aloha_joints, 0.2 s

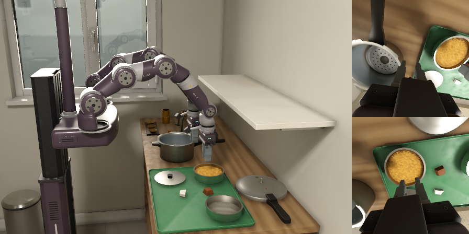R joints -4 52 14 76 0 37 2, 542 -151 978, 1 0 -100, 4 -100 0, 27. L joints -20 51 13 75 -1 41 24, 522 25 1000, 2 1 -100, 5 -100 -1, 26. Torso joints 842. Base. Camera 174 -1520 1601, 16 94 -29, 99 -16 0
[-0.350, 0.887, 0.220, 1.315, -0.026, 0.707, 0.415, 0.28, -0.079, 0.907, 0.250, 1.323, 0.001, 0.649, 0.042, 0.28, 0.842, 0.000, 0.000, 0.000]

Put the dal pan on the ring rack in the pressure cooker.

[-0.424, 1.052, 0.149, 1.114, -0.014, 0.811, 0.461, 0.28, 0.010, 0.974, 0.230, 1.248, -0.008, 0.668, -0.031, 0.28, 0.842, 0.000, 0.000, 0.000]
